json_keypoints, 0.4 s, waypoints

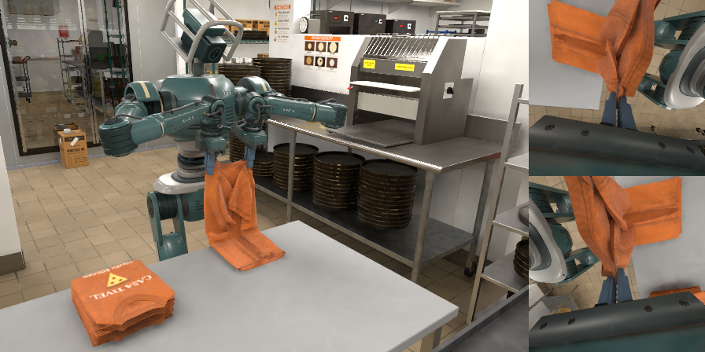R 251 -74 260, -13 0 -99, 99 2 -13, 4. L 246 75 259, -14 -1 -99, -99 -2 14, 4. Base. Camera 1412 -633 675, -79 52 -32, 55 84 2
{"right": {"points": [266.8, -73.7, 378.6, 239.1, -74.4, 261.2, 262.9, -74.0, 258.1]}, "left": {"points": [262.6, 76.3, 378.1, 233.6, 75.0, 261.0, 257.8, 75.5, 257.6]}, "base": [0.0, 0.0, 0.000]}

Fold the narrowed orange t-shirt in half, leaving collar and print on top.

{"right": {"points": [263.8, -73.6, 374.5, 237.0, -74.4, 257.1, 258.0, -74.0, 254.2]}, "left": {"points": [260.2, 76.7, 373.9, 231.5, 75.3, 256.9, 252.8, 75.8, 253.6]}, "base": [-0.2, 0.0, 0.000]}
